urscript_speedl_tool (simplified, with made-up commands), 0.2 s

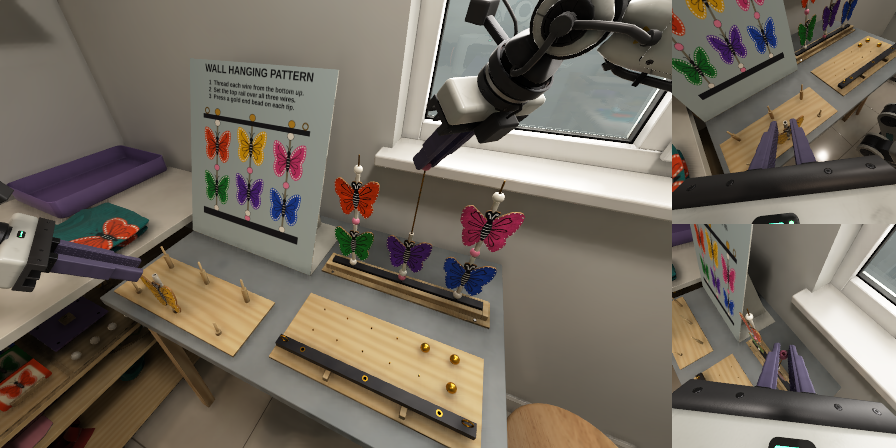R 158 200 448, -21 79 58, 94 -1 35, 15. L -379 376 358, 58 71 40, 58 0 -82, 23. Base. Camera 1253, 0 60 80, 100 0 0

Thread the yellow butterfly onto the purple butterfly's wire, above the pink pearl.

right: speedl(in_tool([-0.044, -0.001, 0.056, 0.00, 0.00, 0.00]), a=5)
right: rq_move(255)
left: speedl(in_tool([-0.006, 0.006, 0.044, -0.01, 0.02, 0.06]), a=5)
left: rq_move(210)
set_base([0.000, 0.000, 0.00])
